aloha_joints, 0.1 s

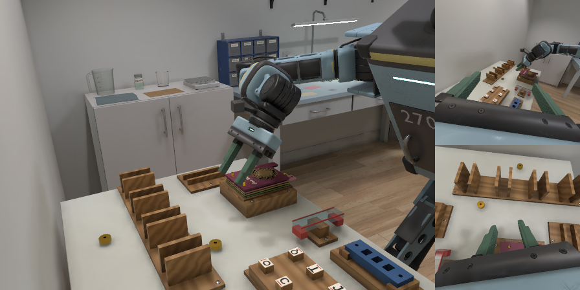R joints 113 42 -86 119 -133 83 60, 567 -156 104, 62 1 -79, 26 -95 19, 44. L joints 8 72 39 127 -41 45 -60, 433 292 285, 47 -87 -13, -88 -45 -17, 110. Torso joints 344. Base. Camera 890 516 451, -37 -86 -35, -91 42 -6
[0.133, 1.259, 0.673, 2.211, -0.718, 0.779, -1.047, 1.00, 1.977, 0.727, -1.493, 2.080, -2.322, 1.452, 1.045, 0.40, 0.344, 0.000, 0.000, 0.000]

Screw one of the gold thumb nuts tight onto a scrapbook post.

[0.133, 1.258, 0.674, 2.211, -0.717, 0.779, -1.047, 1.00, 2.092, 0.616, -1.569, 1.881, -2.088, 1.403, 0.554, 0.38, 0.344, 0.000, 0.000, 0.000]
